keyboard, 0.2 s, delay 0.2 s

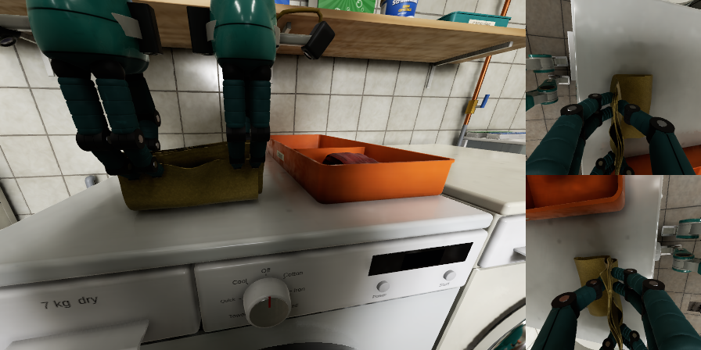R -21 42 216, -3 98 21, 16 21 -96, 1, tips 0 -13 146, 12 5 148, -12 6 148. L -132 47 190, -3 98 20, -17 -20 96, 1, tips 0 12 146, 12 -7 148, -12 -5 147. Base. Head -10 18. Camera 119, 0 31 95, 100 0 0

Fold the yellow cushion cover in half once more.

R> d1 f9 s8 i2 x1 L> d2 f11 s9 i1 x1
